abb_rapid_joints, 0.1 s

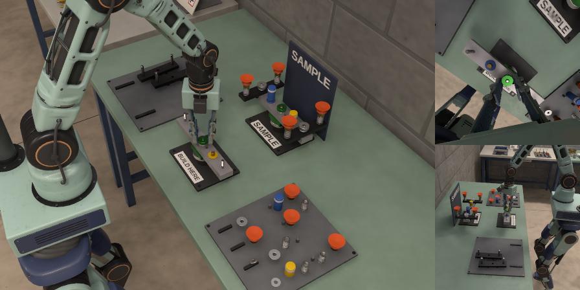R joints 3 23 15 123 -10 35 -40, 417 74 962, 0 0 -100, 87 -50 0, 29. Torso joints 416. Base. Camera 32 -833 1935, 30 63 -72, 90 -43 0
MoveAbsJ [2.5,23.0,15.3,123.2,-10.3,35.2,-40.3], vmax, fine, tool0;
g_MoveTo 28.7;
Set_torso [415.6];
Set_base [0.0,0.0,0.0];

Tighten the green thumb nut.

MoveAbsJ [-3.3,22.7,8.8,122.8,-5.8,35.0,-17.2], vmax, fine, tool0;
g_MoveTo 17.9;
Set_base [0.1,0.0,0.0];
